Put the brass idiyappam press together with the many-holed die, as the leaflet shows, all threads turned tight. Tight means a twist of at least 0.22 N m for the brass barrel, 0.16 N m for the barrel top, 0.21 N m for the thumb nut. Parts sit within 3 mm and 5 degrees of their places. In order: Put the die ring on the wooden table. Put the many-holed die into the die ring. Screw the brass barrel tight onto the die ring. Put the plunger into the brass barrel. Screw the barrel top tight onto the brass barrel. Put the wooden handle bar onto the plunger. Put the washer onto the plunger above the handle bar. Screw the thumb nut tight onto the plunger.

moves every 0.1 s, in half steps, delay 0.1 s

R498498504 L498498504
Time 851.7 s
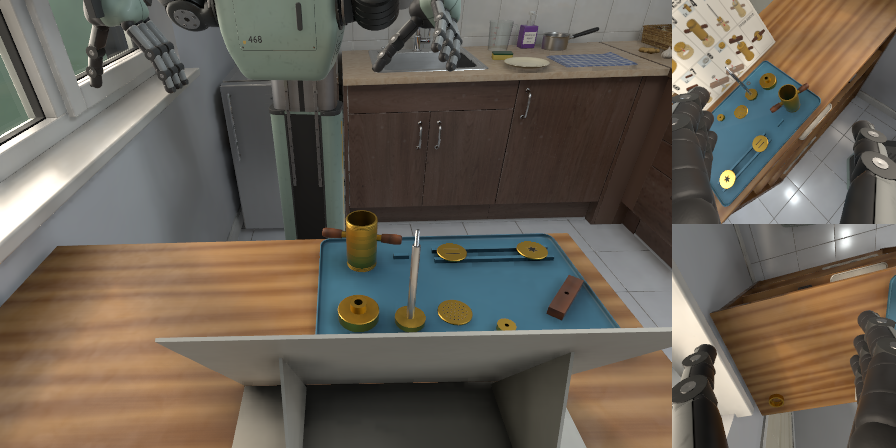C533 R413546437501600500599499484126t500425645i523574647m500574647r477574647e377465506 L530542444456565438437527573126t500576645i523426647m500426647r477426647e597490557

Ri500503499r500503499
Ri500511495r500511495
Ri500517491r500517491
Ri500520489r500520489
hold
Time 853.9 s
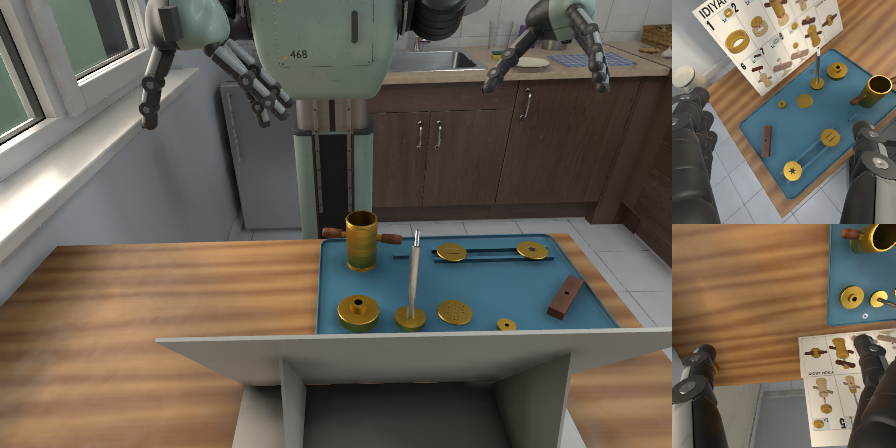C533 R458546384500600501600500497126t500424645i523602629m500574647r477602629e413464448 L574543407464565433428526564126t500576645i523426647m500426647r477426647e624490529

hold
R492498507
hold
hold
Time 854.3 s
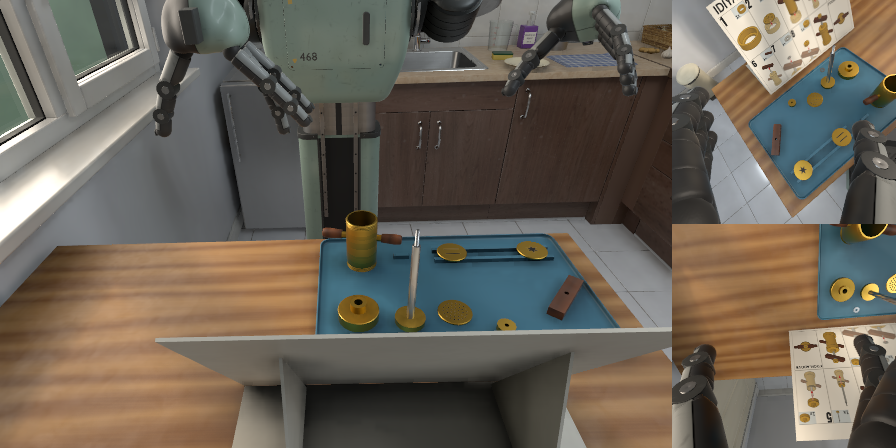C533 R463545380500600500600500499126t500424645i523602629m500574647r477602629e417464443 L578542405465565433427527563126t500576645i523426647m500426647r477426647e627490527

hold
hold
hold
hold
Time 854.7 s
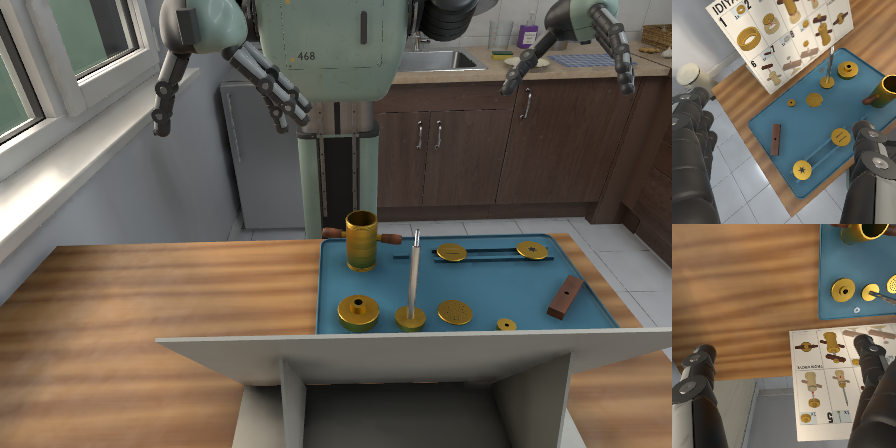C533 R463546380500600501600500499126t500424645i523602629m500574647r477602629e418465442 L578542404465565433427526563126t500576645i523426647m500426647r477426647e628490526

hold
hold
R486494493497502501500t500502500m500499500
R469492481493504501500t500505500m500495500
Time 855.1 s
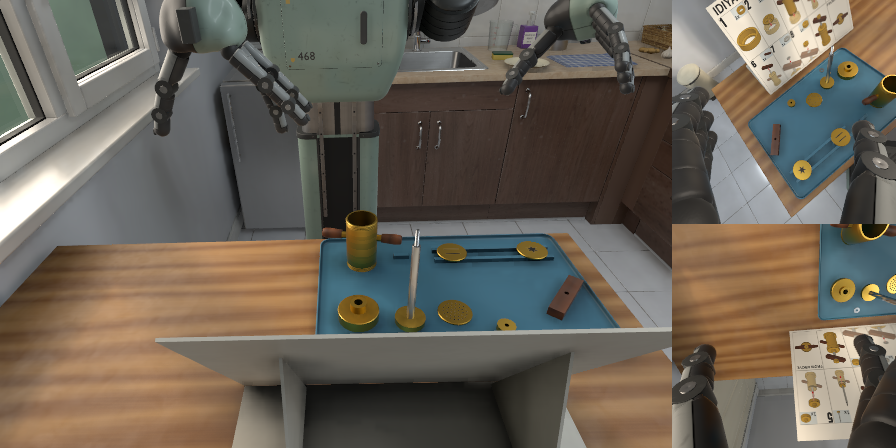C533 R462545380501600500600499499126t500424645i523602629m500574647r477602629e417465442 L577542405465565432427527563126t500576645i523426647m500426647r477426647e628490526

R448508470485504499500t500508500m500492500
R431532464478506500500t500510500m500490500
R423546461469508501500t500510500m500489500
R423552461462510500500t500509500m500489500e409544510
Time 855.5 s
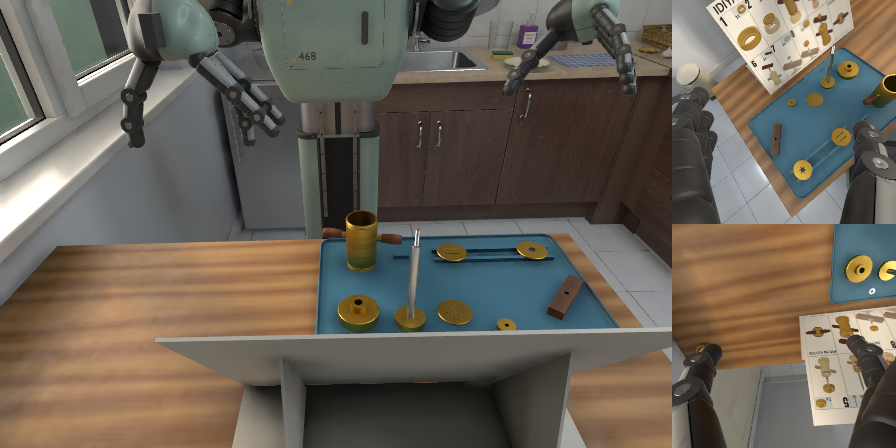C533 R453548373500599490600500495116t500432645i523602629m500566647r477602629e409467443 L578542405465565433427527563126t500576645i523426647m500426647r477426647e628490526

R428556461461510499500t500507499m500491499e403564504
R430556460461510499500t500506499m500496499e412570504
R430558460467512500500t500506500m500497500e425570504
R430558460471512500500t500503501i500498501m500488501r500498501e433582497
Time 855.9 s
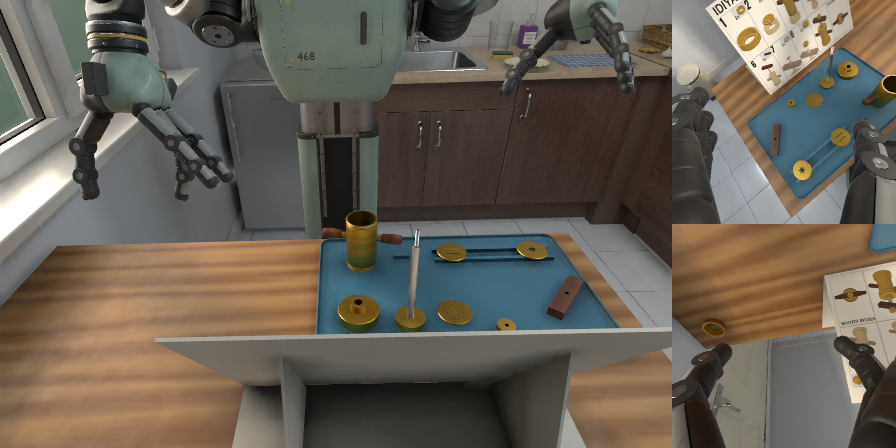C533 R436560363499593463599497488095t500441645i523602629m500554646r477602629e389479445 L577542405465565433427527563126t500576645i523426647m500426647r477426647e628490526

R431560458479512501500t500497500i500500499m500499500r500500499e445580494
R431560458487512500500t500499500i500501499r500501499
R432560456494512499500t500501500i500502499m500501500r500502499e481554489
R434558457500512500500t500504500m500503500e492552480
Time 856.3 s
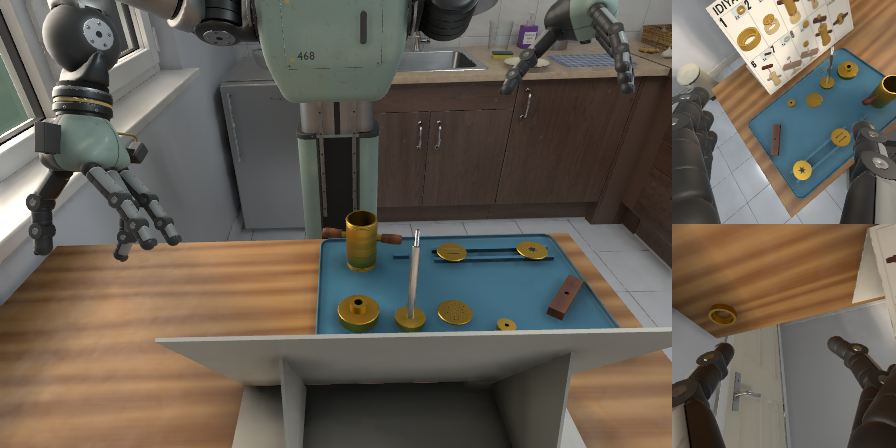C533 R421574353494586449598494479091t500442646i523602629m500550647r477602629e378495444 L577542405465565433427527563126t500576645i523426647m500426647r477426647e628490526

R432558456504512502500
R432558456506512501500m500502500
R435558455508512502500
R436558454505512503500
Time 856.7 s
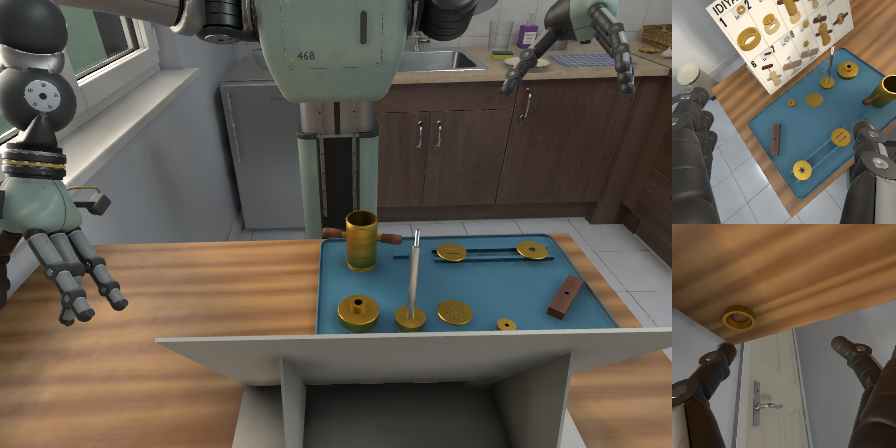C533 R406587343489587453595495469090t500445645i523603629m500553647r477603629e378504439 L577542405465565433427527563126t500576645i523426647m500426647r477426647e628490526

R435560455504512502500e520554467
R435560455500512500500e523554467
R435560455497510501500
R441554456495508502500
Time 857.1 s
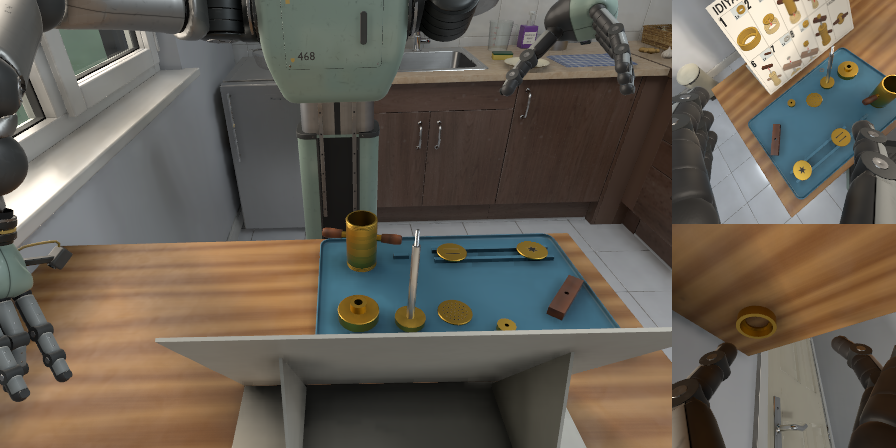C533 R392601332485589457592497461090t500445645i523603629m500553647r477603629e383514432 L577542405465565433427527563126t500576645i523426647m500426647r477426647e628490526

R456544463493504501500
R469530472493502501500
R486512487496502500500
hold
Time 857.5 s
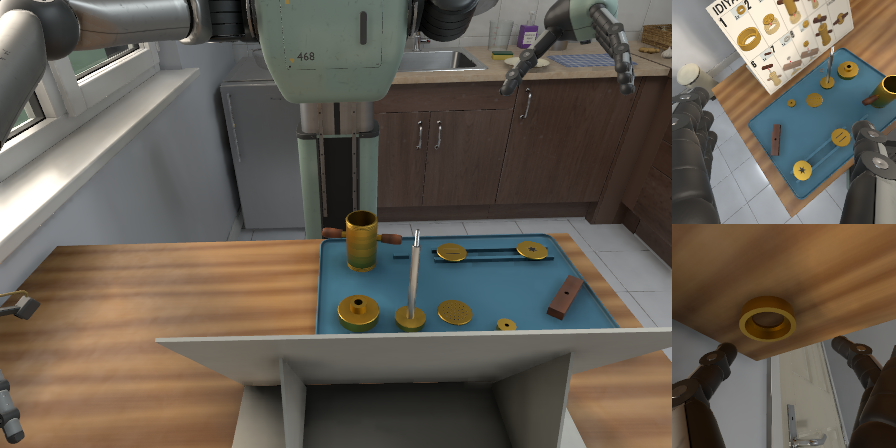C533 R381611324482588455590496457090t500445645i523603629m500553647r477603629e388522427 L577542405465565433427527563126t500576645i523426647m500426647r477426647e628490527

hold
hold
R499498502
hold
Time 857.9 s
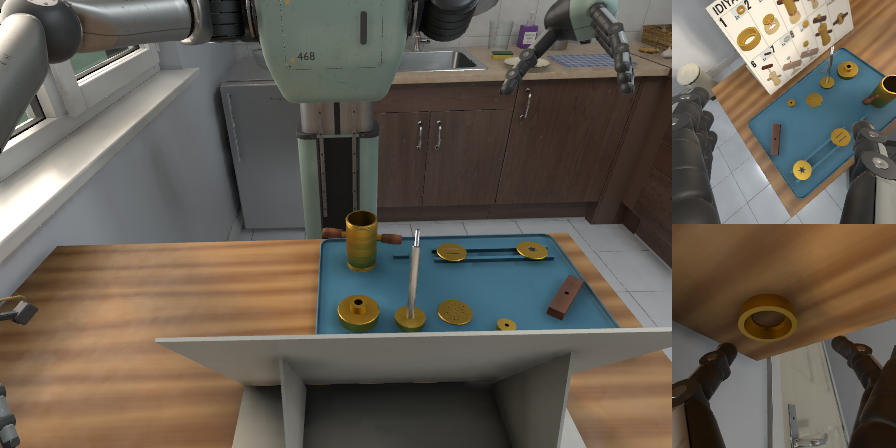C533 R381612323482587454590496457090t500445645i523603629m500553647r477603629e388523426 L577542405465565433427527563126t500576645i523426647m500426647r477426647e628490527

hold
hold
R500498504
R500496504
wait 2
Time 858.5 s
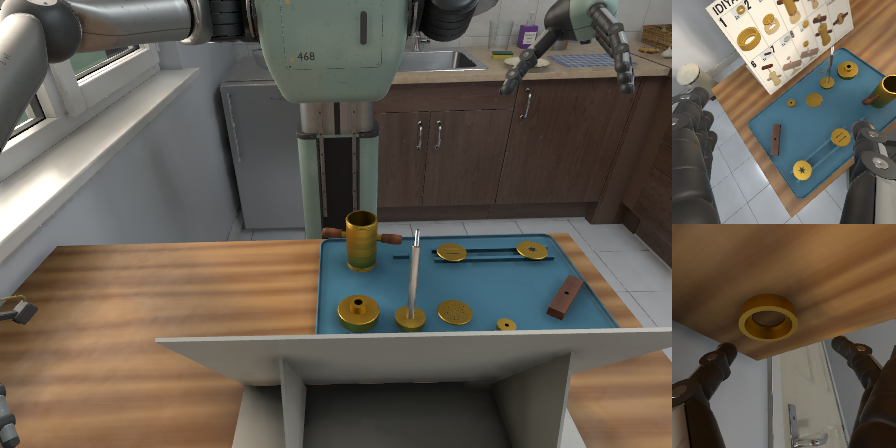C533 R381611323482587454590496457090t500445645i523603629m500553647r477603629e388523427 L577542405465565433427527563126t500576645i523426647m500426647r477426647e628490526

hold
R488516501
R479532499
R476542495
R482542491
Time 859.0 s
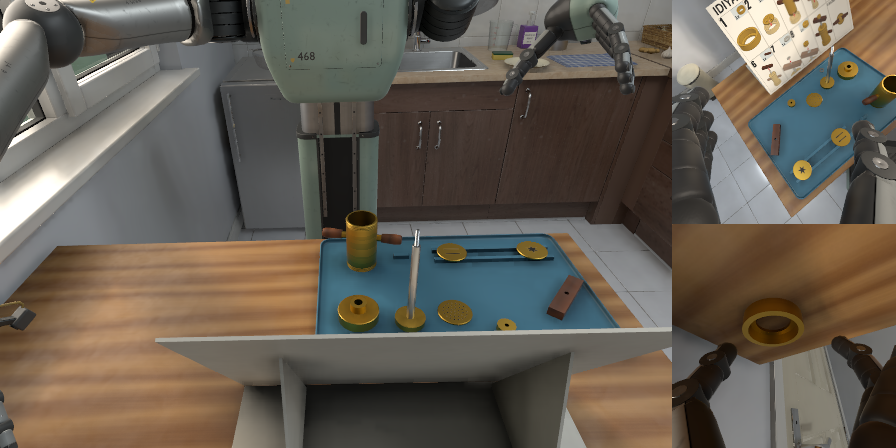C533 R379615323482587455590496457090t500445645i523603629m500553647r477603629e389525426 L577542405465565433427527563126t500576645i523426647m500426647r477426647e628490526

R489534495
R496518498
R497508501
R499500502
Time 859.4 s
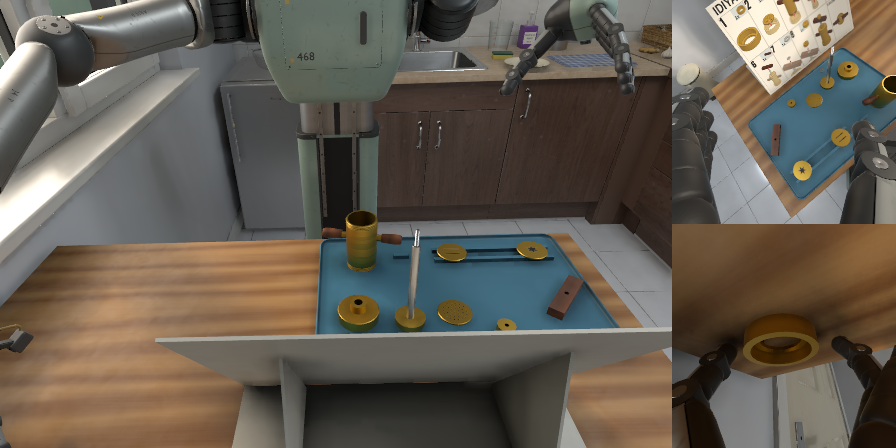C533 R376623321482587455590496457090t500445645i523603629m500553647r477603629e392531424 L577542404465565433427527563126t500576645i523426647m500426647r477426647e628490526

hold
hold
Rt500501500m500499500
Rt500505500m500495500
Rt500508500m500492500
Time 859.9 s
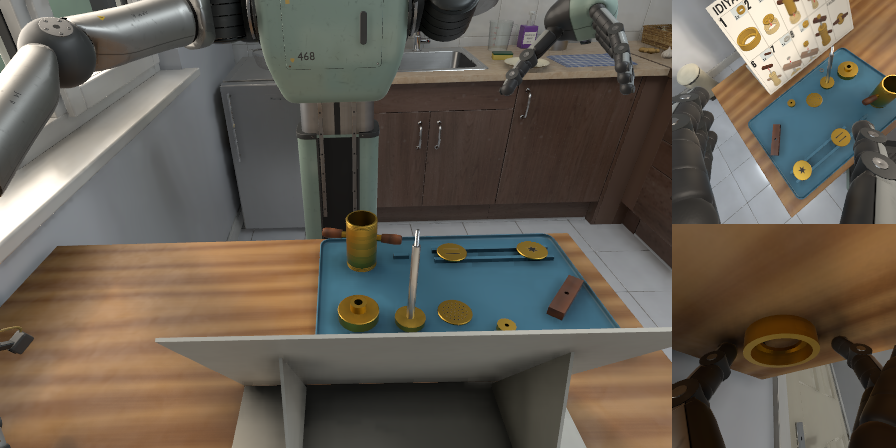C533 R376623321482587455590496457089t500445645i523603629m500553647r477603629e392532424 L577542405465565433427527563126t500576645i523426647m500426647r477426647e628490526

Rt500511500m500489500
Rt500510500m500489500
Rt500508500m500490500
Rt500507500m500495500
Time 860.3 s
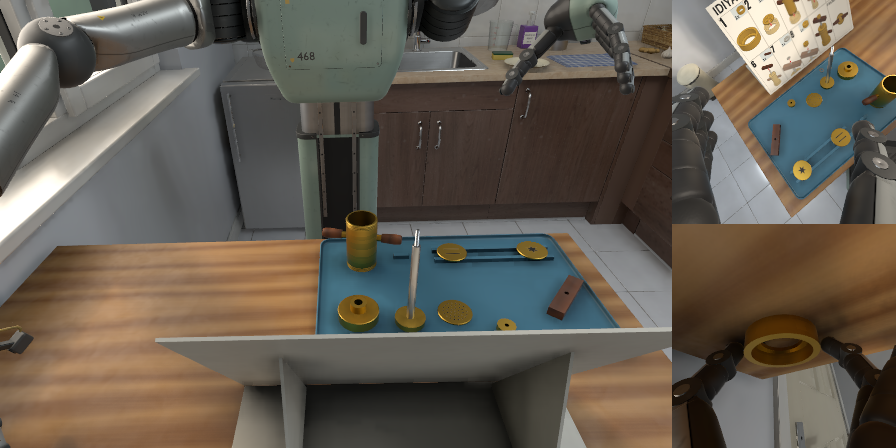C533 R376623321482587455590496457070t500454645i523603629m500541647r477603629e392532424 L577542405465565433427527563126t500576645i523426647m500426647r477426647e628490526

Rt500507500m500499500
Rt500499500m500494499
Rt500507499i500497502m500480496r500497502
Rt500516498i500494505m500468492r500494505
Rt500520497i500493505m500467491r500493505
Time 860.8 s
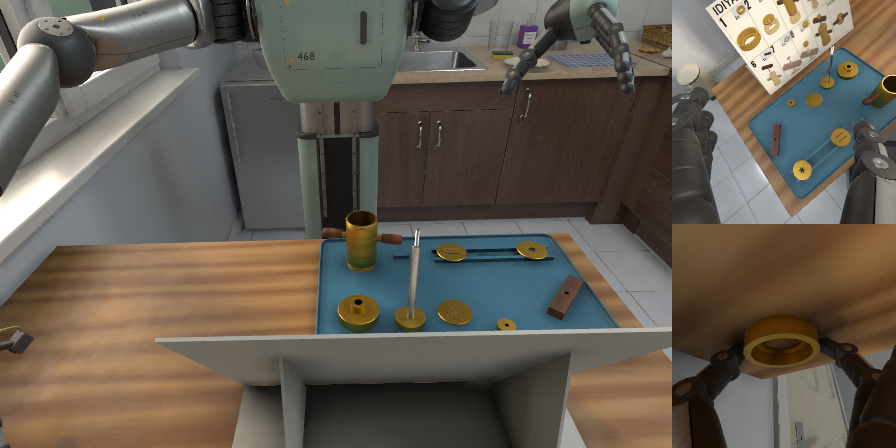C533 R376623321482587455590496457065t500455645i523602630m500537646r477602630e392532424 L577542405465565433427527563126t500576645i523426647m500426647r477426647e628490526

R498496504t500525496i500494505m500467490r500494505
R502484505i500494505m500467490r500494505
R509466509501498498500i500493505r500493505
R533452520501492498500
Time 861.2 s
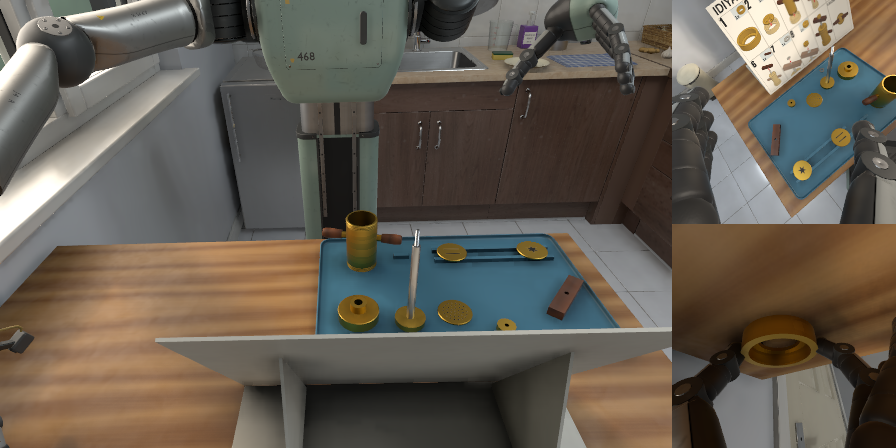C533 R376622321482587455590496457062t500455645i523595636m500535646r477595636e392531424 L577542404465565433427527563126t500576645i523426647m500426647r477426647e628490526

R557450534502488501500i500494504r500494504e469454523
R576454545502486501500i500493504r500493504e472454522
R585462550503484499500e476460522
R590470552503482499500e479470521
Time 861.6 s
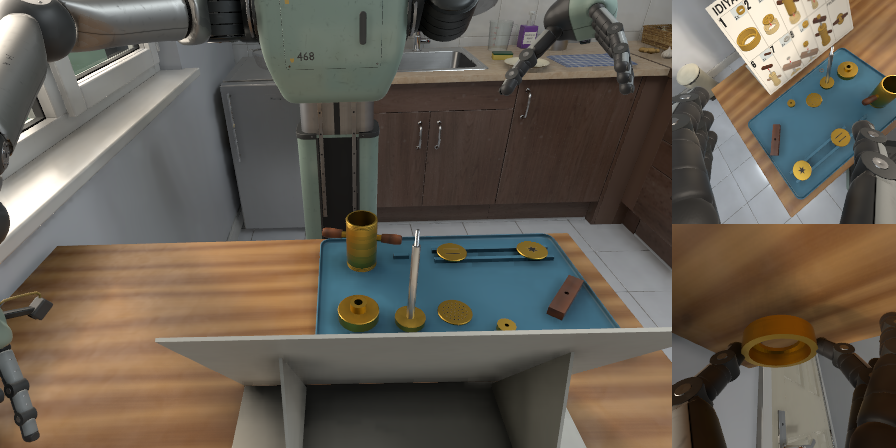C533 R387613327485588454593497464062t500455645i523588641m500535646r477588641e385521429 L577542405465565433427527563126t500576645i523426647m500426647r477426647e627490527

R590474552503480499500i500496502r500496502e487476514
R588478551504478497500e490482511
R590478552503476499500e493482510
R588480553503476499500i500497501r500497501e497482507
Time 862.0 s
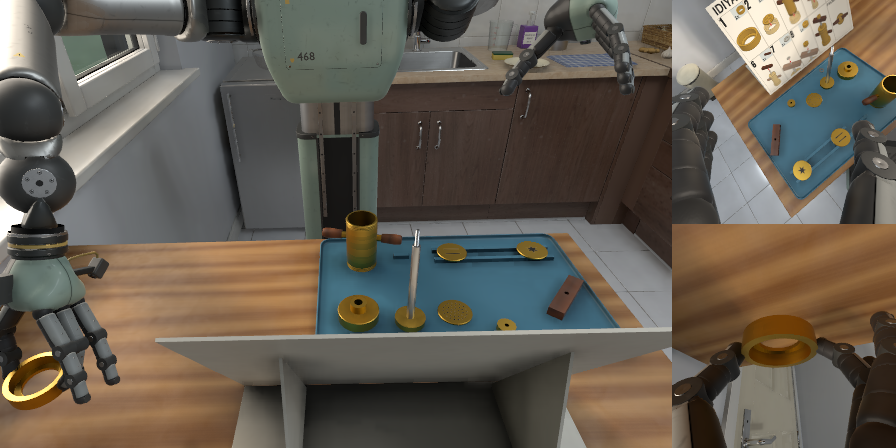C533 R407607339493589454598497479062t500455645i523582643m500535646r477582643e380515434 L577542405465565433427527563126t500576645i523426647m500426647r477426647e628490526

R590482552503476499500e501486503
R590484552501476498500e505488498
R590486552501476498500i500498501r500498501e509488495
R588484551500478500500e512486493
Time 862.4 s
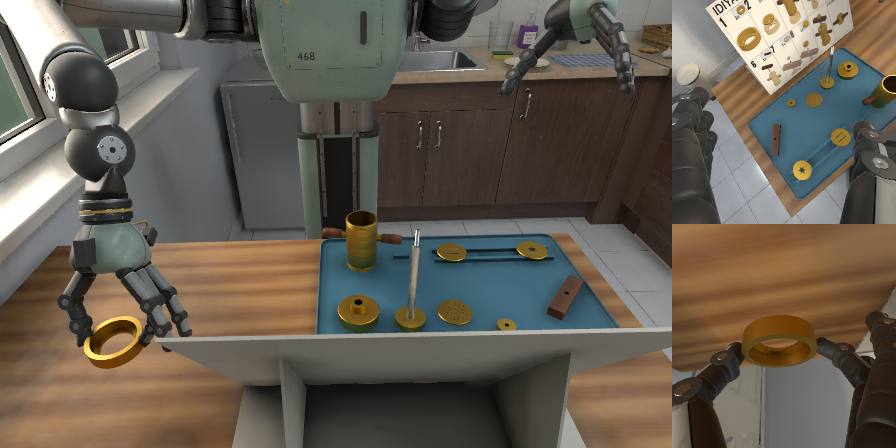C533 R427604350502589455600496497062t500455645i523579645m500535646r477579645e380512435 L577542405465565433427527563126t500576645i523426647m500426647r477426647e628490526

R590486552498478499500e517490488
R589488554498478499500e517490488
R589488554498478499500e520490485
R588488551498480499500e530490479
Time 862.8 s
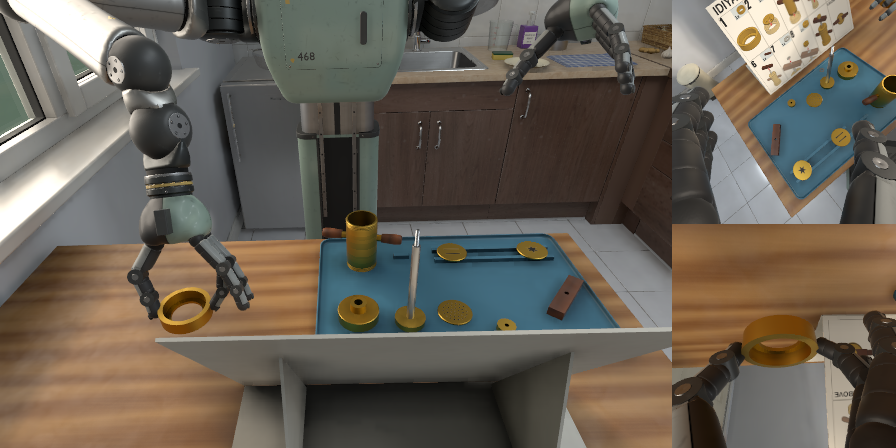C533 R448601362510589455599496514062t500456645i523578645m500535646r477578645e383509433 L577542405465565433427527563126t500576645i523426647m500426647r477426647e628490526

R591492555498480499500e536492475
R589494554498482499500e539492474
R584498551498484499500e544494472
R564502542498488499500e540496477
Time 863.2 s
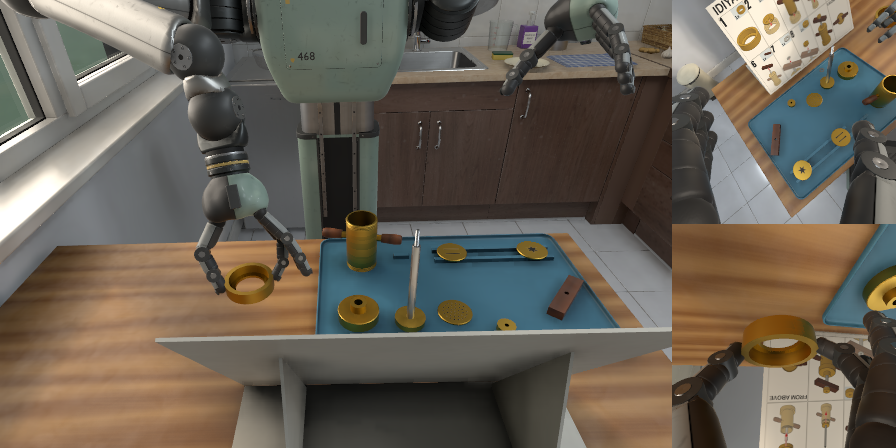C533 R468600373517588455596496528062t500455645i523578645m500535646r477578645e391507428 L577542405465565433427527563126t500576645i523426647m500426647r477426647e628490526

R544504532499492497500
R520500518
R505498509
hold
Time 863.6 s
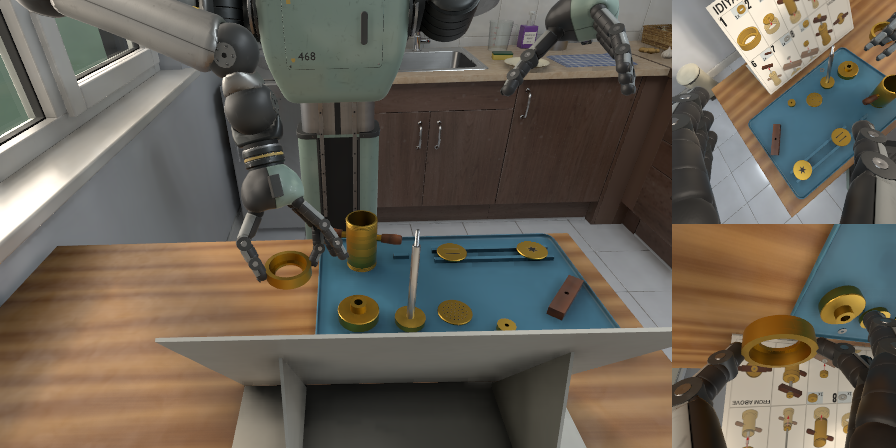C533 R479600380520587456594496534062t500455645i523578645m500535646r477578645e397507424 L578542405465565433427527563126t500576645i523426647m500426647r477426647e628490526

hold
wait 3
R497498501
hold
R497498501499500502500
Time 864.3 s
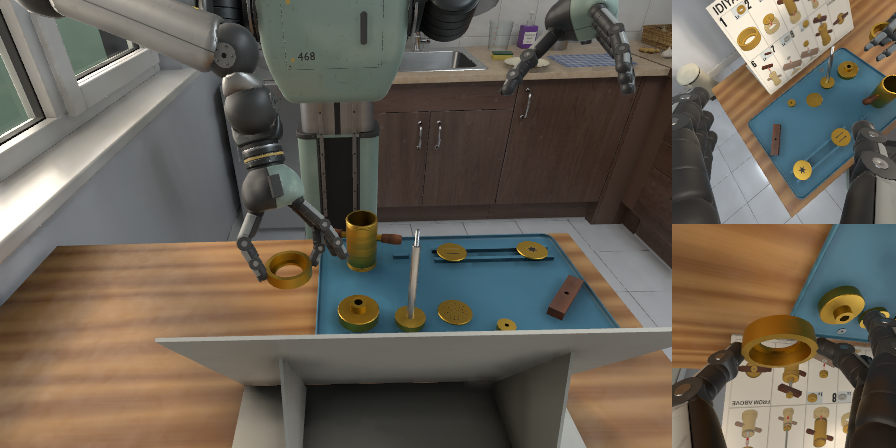C533 R478601380520587456594496534062t500455645i523578645m500535646r477578645e397507424 L578542405465565433427527563126t500576645i523426647m500426647r477426647e628490526

hold
hold
R498496504 B500501499
B498505491
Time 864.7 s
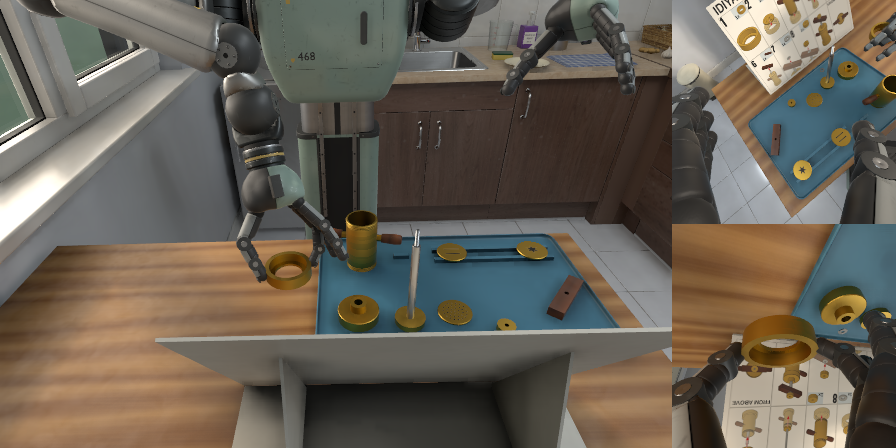C533 R478601380520587456594496534062t500455645i523578645m500535646r477578645e397507424 L578542405465565433427527563126t500576645i523426647m500426647r477426647e628490526

B495511476
B491519459
B488526446
B487530438
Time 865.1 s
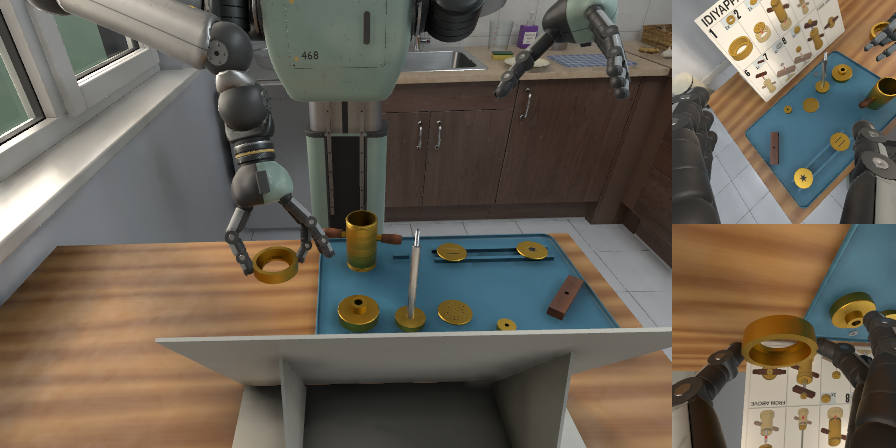C533 R472601385516587454597496526062t500455645i523578645m500535646r477578645e396507433 L572542400459565436433527570126t500576645i523426647m500426647r477426647e633490519

B487531437
B487530438
B489526445
B492519459
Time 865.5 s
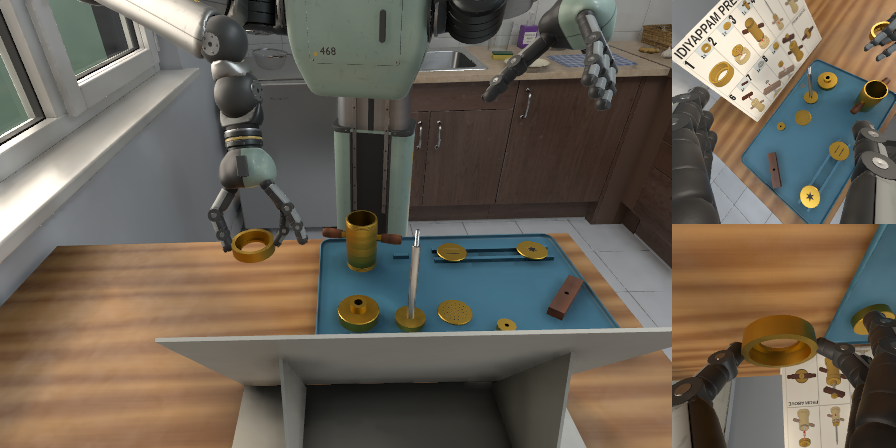C533 R462600397506587452600497507062t500455645i523578645m500535646r477578645e396507459 L564542393448565445448527581126t500576645i523426647m500426647r477426647e645490498

B495511475
hold
hold
hold
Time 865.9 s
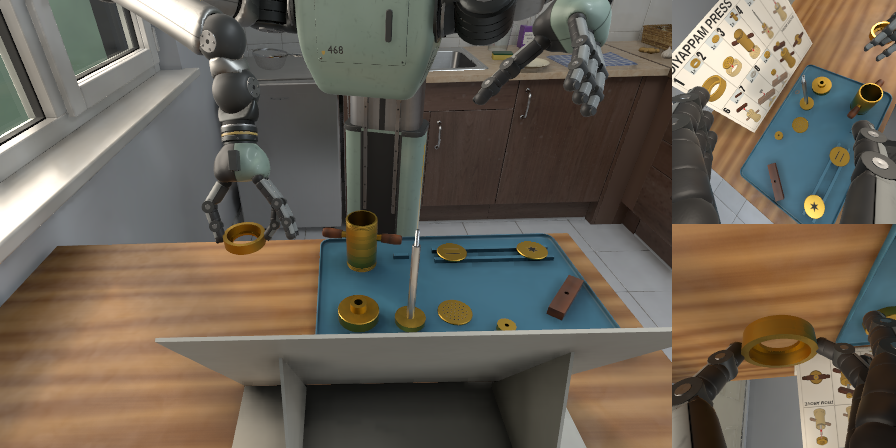C533 R458601401503587452600496500062t500455645i523578645m500535646r477578645e397507471 L560542390444565448453527584126t500576645i523426647m500426647r477426647e648490487

hold
hold
hold
hold
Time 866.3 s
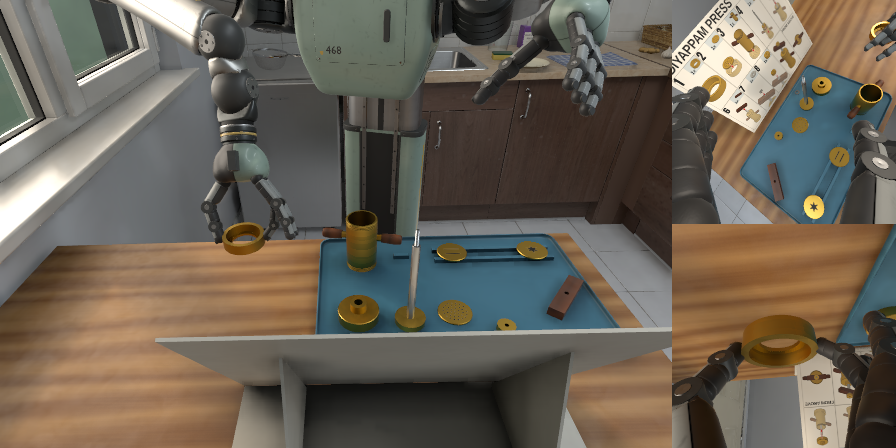C533 R458601401503587452600496501062t500455645i523578645m500535646r477578645e397507470 L560542391445565448453527584126t500576645i523426647m500426647r477426647e648490488

hold
R498518504
R498542504501500498500
R498558504500500496500
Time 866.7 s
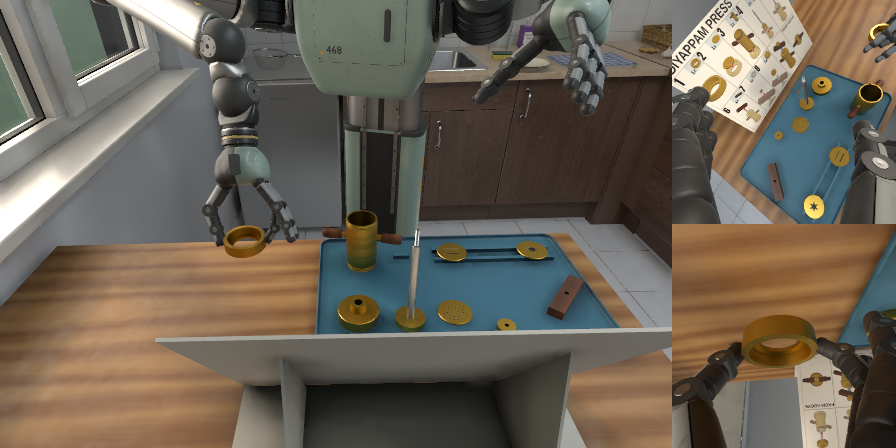C533 R458604401504588452600496500062t500455645i523578645m500535646r477578645e397508470 L560542391445565448453527584126t500576645i523426647m500426647r477426647e648490488

R496562503500500496500
R496560503500500496500e495540496
R498548504500500496500e497532496
R500532504e499522497
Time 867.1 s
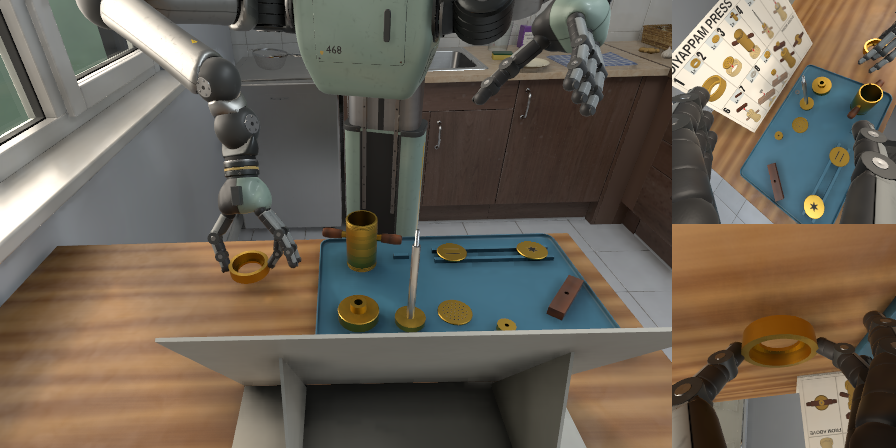C533 R458617401506588452600493500062t500455645i523578645m500535646r477578645e396517468 L560542390445565448453527584126t500576645i523426647m500426647r477426647e648490488

R500518504
R499512502
R499510502
R498504504
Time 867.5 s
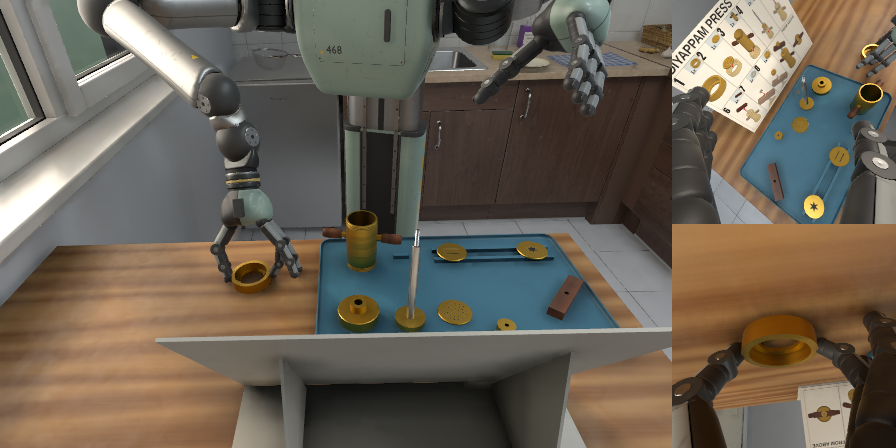C533 R458622401507588452600492500062t500455645i523578645m500535646r477578645e395521468 L560542391445565448453527584126t500576645i523426647m500426647r477426647e648490488

hold
hold
R498504504t500512499m500482497
Rt500499500m500499500
Rm500501500
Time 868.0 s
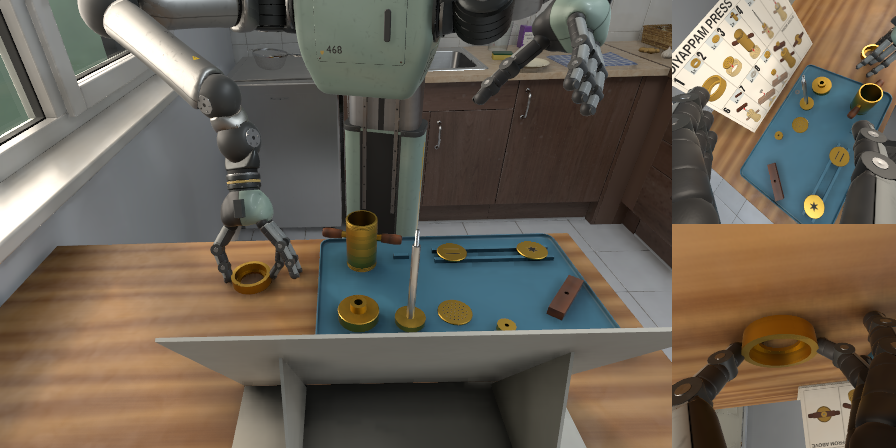C533 R458622401506587452600493500063t500455645i523578645m500536647r477578645e396521468 L560542391445565448453527584126t500576645i523426647m500426647r477426647e648490488

Rt500499500
Rt500499501m500499500
Rt500498501m500499500
Rt500493501i500502499m500503500r500502499
Rt500486500i500513493m500509499r500513493
Rt500482499i500519489m500514499r500519489
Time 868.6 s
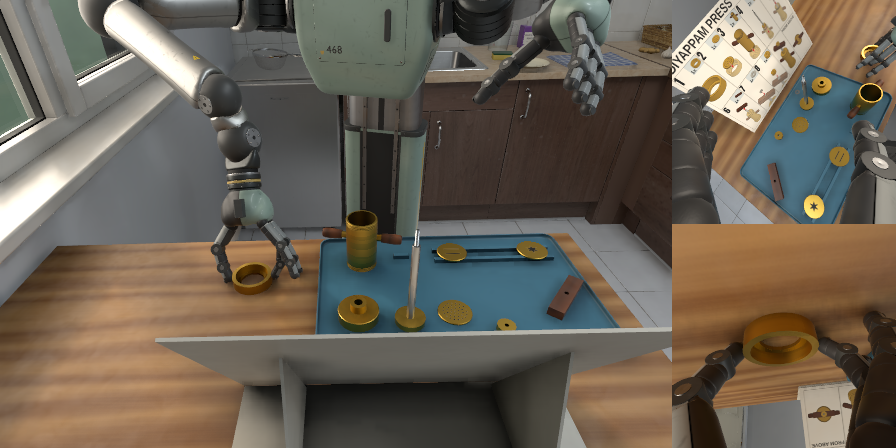C533 R458622401506587452600493500067t500454645i523578645m500539647r477578645e396521468 L560542391445565448453527584126t500576645i523426647m500426647r477426647e648490488

Rt500480499i500519488m500511500r500519488
R496496503t500482498i500513491m500506500r500513491
R496480503t500486498i500508493r500508493
R496462509496496498500t500497499
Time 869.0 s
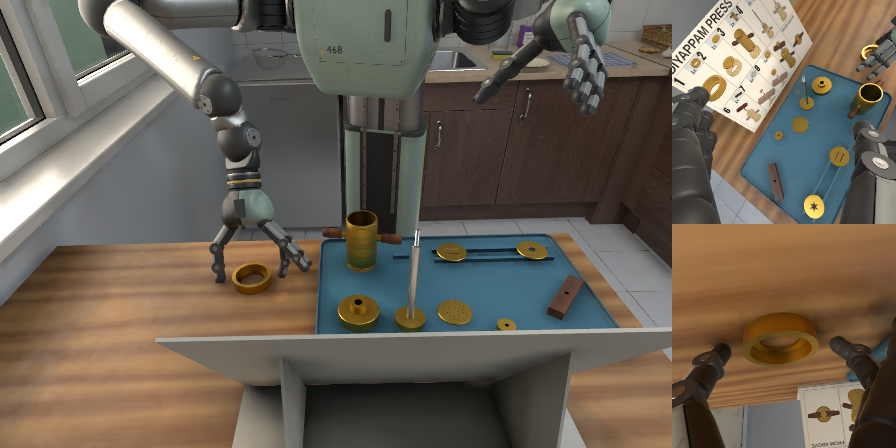C533 R458622401506588452600493500097t500437645i523597634m500551647r477597634e396521468 L560542391445565448453527584126t500576645i523426647m500426647r477426647e648490488

R490452522491490500500t500507500i500502498r500502498
R487456527488488501500t500510501i500504496r500504496
R487468523488488501500t500509501i500504496r500504496
R492482516491492500500t500506500e483490527
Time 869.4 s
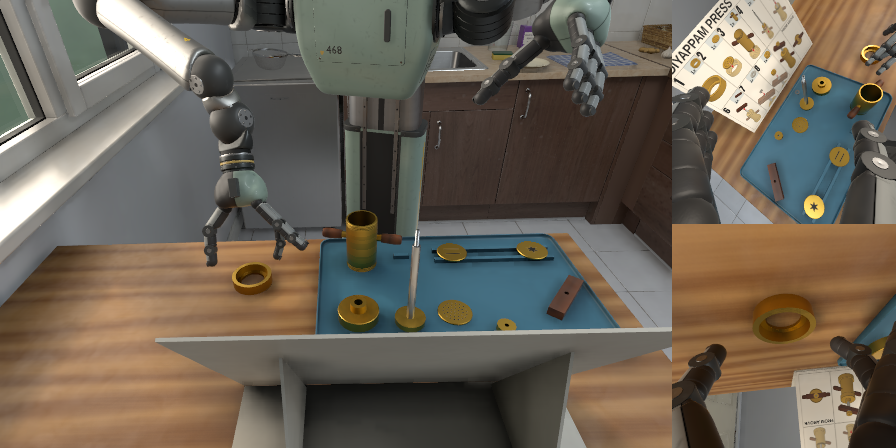C533 R456613404509585448600493506097t500437644i523599633m500551646r477599633e390517475 L560542391444565448453527584126t500576645i523426647m500426647r477426647e648490488

R497492507t500505500e497492507
Rt500504500
Rt500504500
Ri500504496r500504496
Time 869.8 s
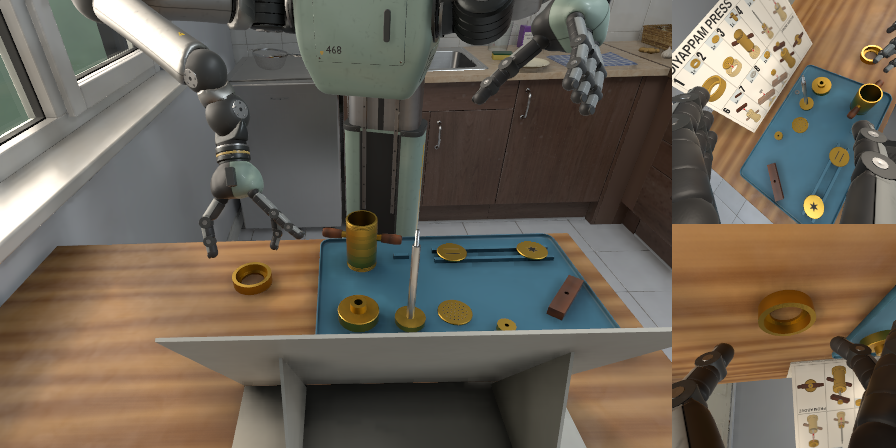C533 R455611406511583445599494510091t500443645i523598633m500551646r477598633e388516478 L560542391445565448453527584126t500576645i523426647m500426647r477426647e648490488

Rt500504500 Li500498499r500498499
Li500491496r500491496
Li500483491r500483491
Ri500504496r500504496 Li500481489r500481489
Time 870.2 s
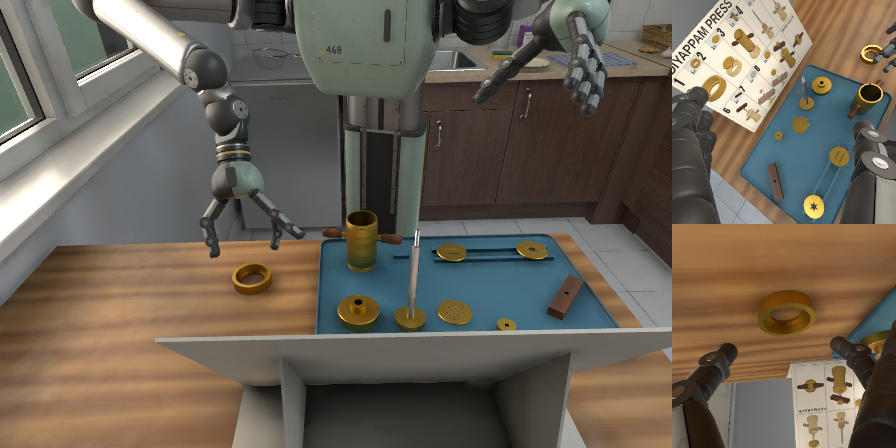C533 R455611406511583445599494510087t500446645i523598633m500551646r477598633e388516478 L560542391445565448453527584126t500576645i523424646m500426647r477424646e648490488

Li500480487r500480487
Li500485490r500485490
hold
Ri500504496r500504496
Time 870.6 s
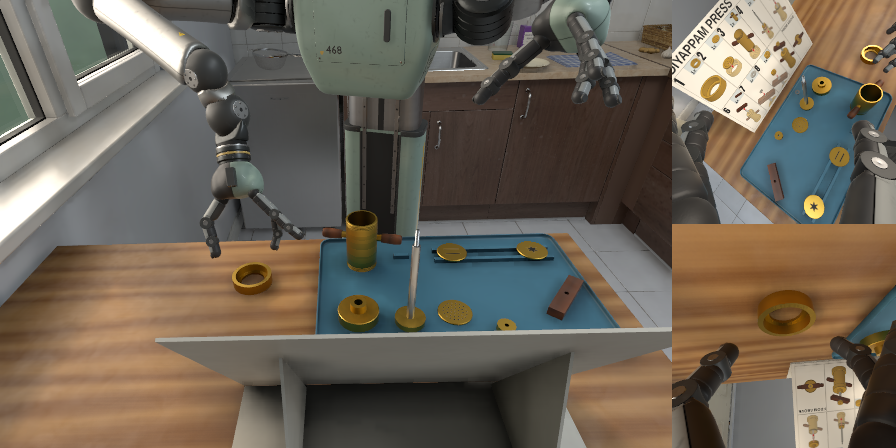C533 R455611406511583445599494510087t500447645i523598634m500551646r477598634e388516478 L560542391445565448453527584126t500576645i523401632m500426647r477401632e648490488

Li500499499r500499499
hold
L501500503501498503500i500498498r500498498
L502500501505494507500
Ri500504497r500504497 L503502499510490511500e510520489
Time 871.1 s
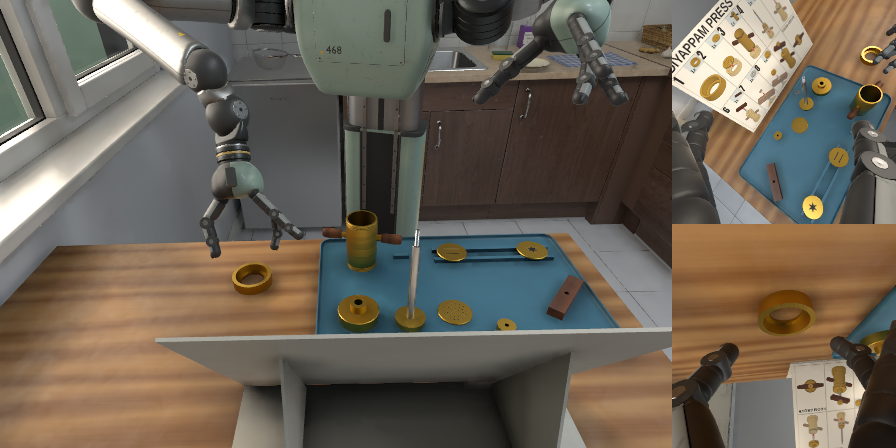C533 R455611406511583445599494510086t500447645i523597634m500551646r477597634e388516478 L560542391444565448451525584126t500576645i523399631m500426647r477399631e648490488

L503506495513484515500e515532483
L503508493516480521500e514536485
Ri500504496r500504496 L501510494521478526500e515542483
L498514495526476528500e516548476
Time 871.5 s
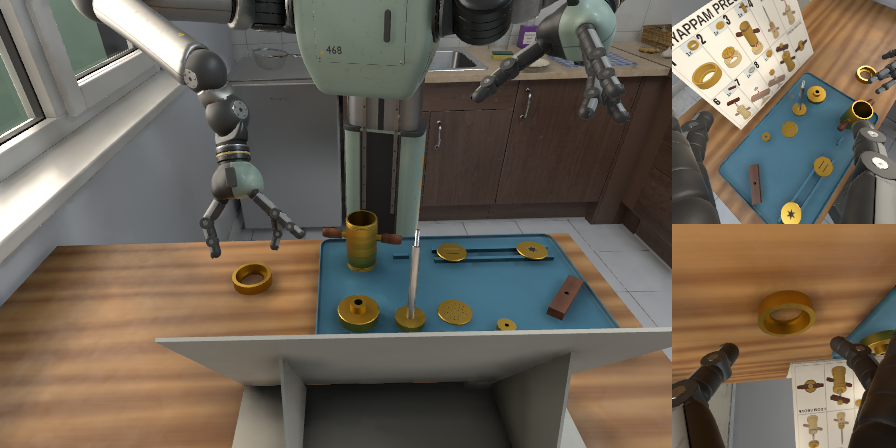C533 R455611406511583445599494510086t500447645i523600632m500551646r477600632e388516478 L561544389442563448439508579126t500576645i523399631m500426647r477399631e651496486

Ri500504497r500504497 L495520493530476530500e517552470
L488522492534474532500e514556462
L481526493540472532500e512556457
Ri500501499r500501499 L472528493542474533500e506558450
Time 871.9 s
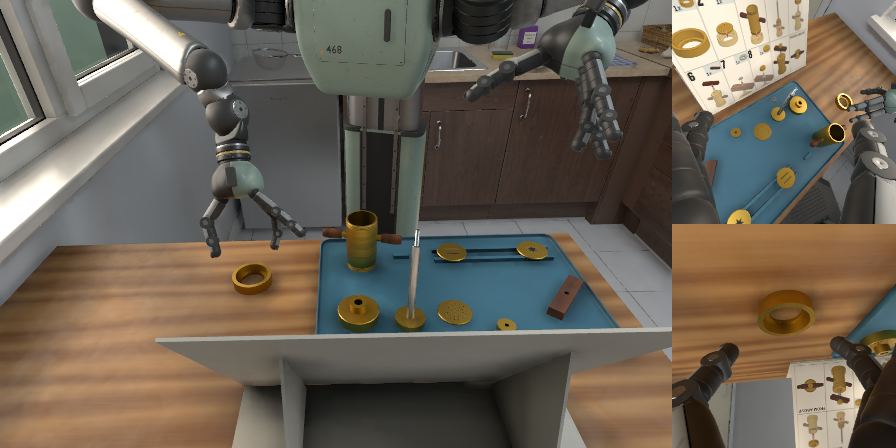C533 R455611406511583445599494510086t500447645i523602630m500551646r477602630e388516478 L558549387436560452427473563126t500576645i523399631m500426647r477399631e654507481

L464530496544474532500e499560442
L458532500549474528500e497552437
L451534501550474524500e490546429
L445534503551474522500e484540426
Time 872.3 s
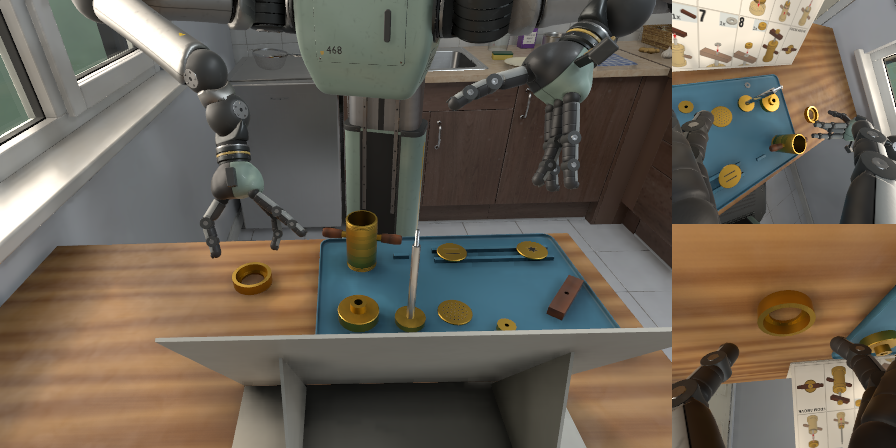C533 R455611406511583445599494510086t500447645i523602629m500551646r477602629e388516478 L550556386431561461428439532126t500576645i523399631m500426647r477399631e655519469

L442534505554474517500e477530418
L440532509554476513500e469518416
L444532511551474505500e466510419
Re503500499 L448532511549472499500e459498418
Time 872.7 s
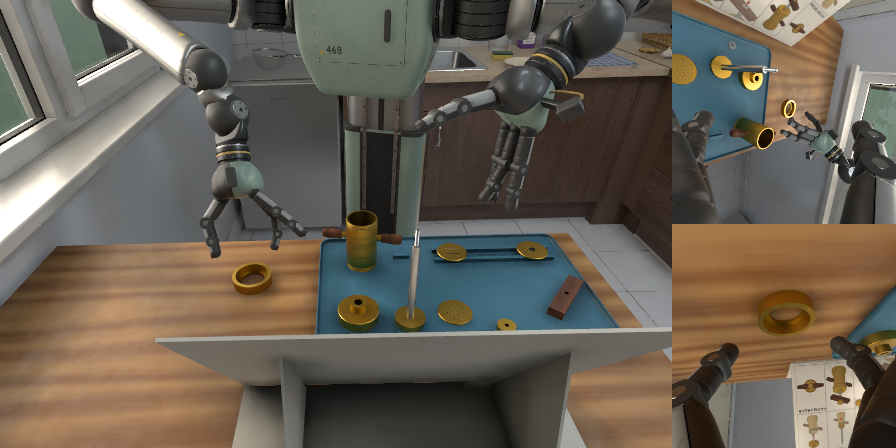C533 R455611406511583445599494510086t500447645i523602629m500551646r477602629e388516478 L538564386430566473434426491126t500576645i523399631m500426647r477399631e650526453

Re503500499 L455530511546472496500e457484424
L465526508541470489500e451468430
L475526506536466484500e449460436
L487522500531464482500e451454445
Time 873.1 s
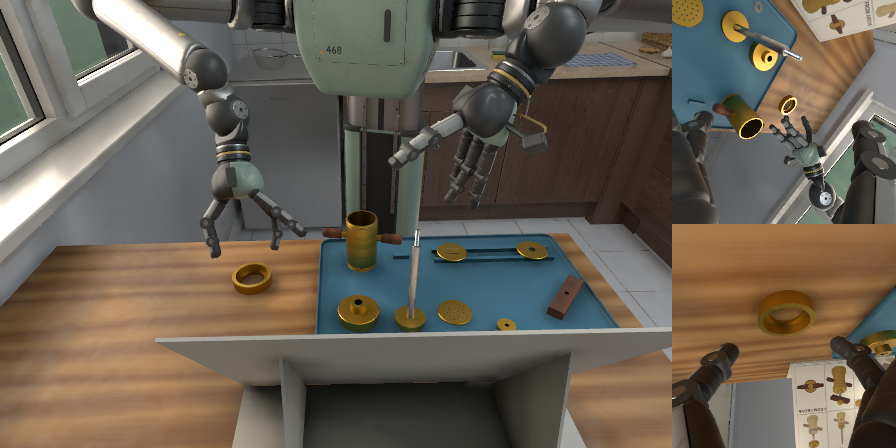C533 R455611406511583445599494510086t500447645i523602629m500551646r477602629e388516478 L529571388439577481437439453126t500576645i523399631m500426647r477399631e641523437

L497518496526462479500e452450452
L506514492519460478500e452442461
L515510487515460478500e455442469
L524504483510460480500e455442478
